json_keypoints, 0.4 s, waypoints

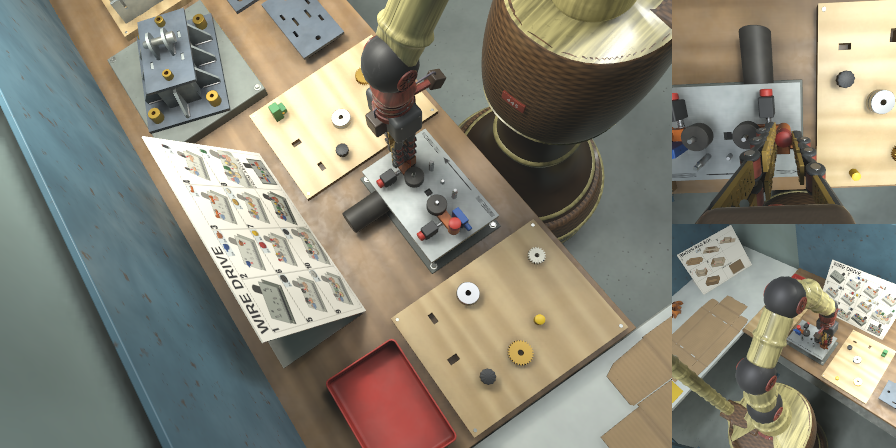R 489 -53 93, 0 0 -100, -17 -99 0, 20. Camera 776 287 1007, -11 -33 -94, -72 68 -15
{"arm": {"points": [488.9, -53.0, 213.0, 492.6, -33.4, 93.0, 485.9, -72.7, 93.0]}}

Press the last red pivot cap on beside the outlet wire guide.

{"arm": {"points": [489.2, -52.6, 210.2, 492.1, -36.8, 90.2, 486.8, -68.1, 90.2]}}
